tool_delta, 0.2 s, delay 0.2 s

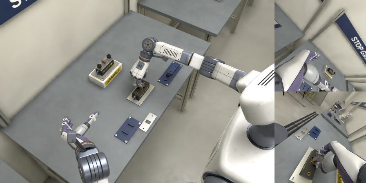R 16 1077 819, 0 100 0, -55 0 -84, 13, tips 16 32 124, 24 60 126, 6 60 125, -10 43 56, -22 41 51. L -191 732 413, 15 25 96, 92 -39 -4, 96, tips 15 12 123, 21 -106 124, 4 -106 125, -13 -107 122, -28 -104 102. Camera 1175, 0 82 58, 100 0 0

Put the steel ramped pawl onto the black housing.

R500500502497503501488t503518494i498489496m500492497r500499500l501499501 L500500500
